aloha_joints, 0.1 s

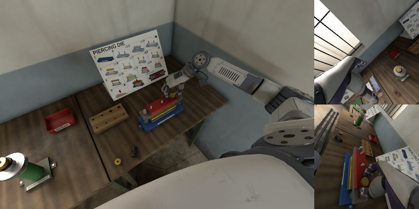R joints 33 60 -37 99 93 -67 -51, 502 -288 987, 2 1 -100, 33 95 1, 32, tips 15 23 125, 24 70 125, 7 70 125, -10 40 66, -22 39 59. L joints -1 86 58 103 92 -110 11, 358 515 1380, 0 0 -100, -100 0 0, 96, tips 15 12 123, 21 -106 124, 4 -106 125, -13 -107 122, -28 -104 102. Torso joints 811. Base. Head -24 53. Camera 118 -30 1514, 55 -24 -80, -41 -91 0
[-0.011, 1.509, 1.005, 1.798, 1.601, -1.921, 0.185, 1.00, 0.015, 0.012, 0.123, 0.021, -0.106, 0.124, 0.004, -0.106, 0.125, -0.013, -0.107, 0.122, -0.028, -0.104, 0.102, 0.573, 1.052, -0.644, 1.729, 1.625, -1.167, -0.885, 0.33, 0.015, 0.023, 0.125, 0.024, 0.070, 0.125, 0.007, 0.070, 0.125, -0.010, 0.040, 0.066, -0.022, 0.039, 0.059, 0.811, 0.000, 0.000, 0.000, -0.420, 0.929]

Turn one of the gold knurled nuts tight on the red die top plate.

[-0.012, 1.509, 1.005, 1.798, 1.601, -1.920, 0.185, 1.00, 0.015, 0.012, 0.123, 0.021, -0.106, 0.124, 0.004, -0.106, 0.125, -0.013, -0.107, 0.122, -0.028, -0.104, 0.102, 0.572, 1.053, -0.644, 1.731, 1.622, -1.164, -0.877, 0.31, 0.015, 0.026, 0.125, 0.024, 0.068, 0.125, 0.007, 0.068, 0.125, -0.010, 0.040, 0.066, -0.021, 0.039, 0.059, 0.811, 0.000, 0.000, 0.000, -0.420, 0.930]
